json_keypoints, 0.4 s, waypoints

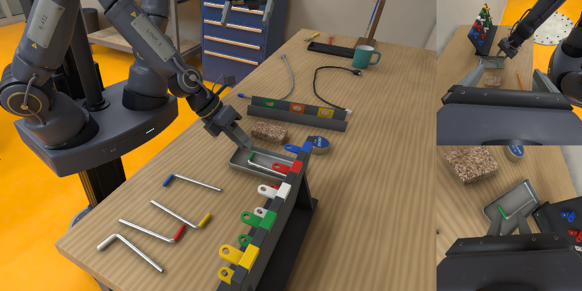R 512 124 912, 58 37 -73, 81 -27 51, 33. L 356 299 1158, 33 -74 -58, -94 -30 -15, 110. Camera 850 -385 1378, -51 60 -62, 75 66 2
{"right": {"points": [441.9, 79.5, 998.9, 490.1, 130.8, 898.2, 533.0, 116.4, 925.2]}, "left": {"points": [316.0, 388.8, 1227.2, 294.2, 280.1, 1147.6, 416.8, 318.8, 1167.6]}}

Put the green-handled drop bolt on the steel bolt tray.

{"right": {"points": [415.5, 62.8, 1069.9, 457.4, 123.5, 966.0, 524.3, 97.9, 1013.5]}, "left": {"points": [315.2, 387.4, 1227.6, 293.6, 278.9, 1147.8, 416.0, 317.5, 1168.0]}}
